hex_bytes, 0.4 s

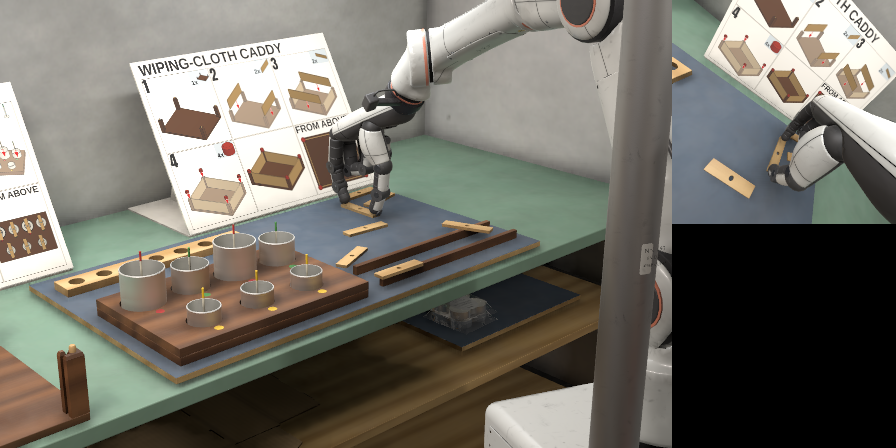R 36 578 1735, 0 100 1, -67 0 74, 33, tips 21 29 177, 21 105 178, 9 62 94, -14 57 84, -30 58 76. Base. Camera 1413, 0 34 94, 100 1 0

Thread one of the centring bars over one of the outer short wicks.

89C7C266D800800800DCE80080080080080080080080D7FC7F58197E67F880F7EF800800800
